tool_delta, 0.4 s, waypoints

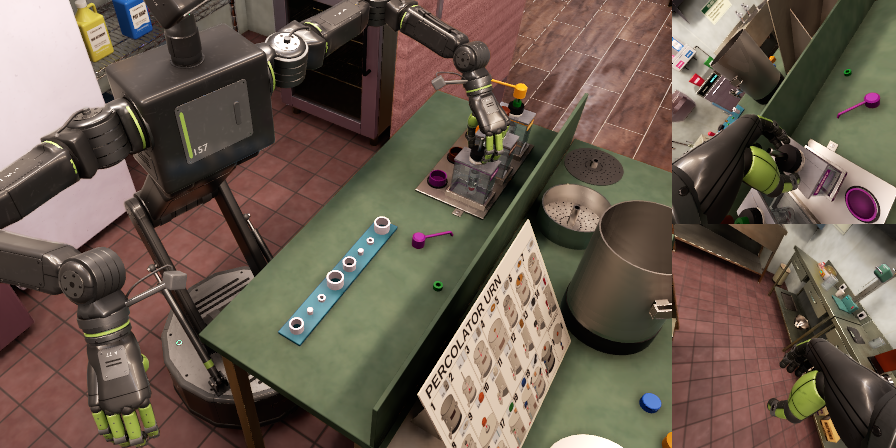R -280 801 386, 0 100 -1, 30 -1 -95, 50, tips 15 14 124, 21 79 125, 4 80 125, -12 80 122, -27 82 109. L 341 909 1101, 0 100 0, -46 0 89, 45, tips 15 -16 125, 24 -76 126, 6 -77 125, -10 -40 65, -21 -39 59. Base. Camera 1066, -1 73 69, 100 1 0

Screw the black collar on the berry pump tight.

R500500500500500500501t500501500i500500500m500500500r500501500l500500500 L500501500499500432501t500500500i500500500m500500500r500500501l500500500 B500500500
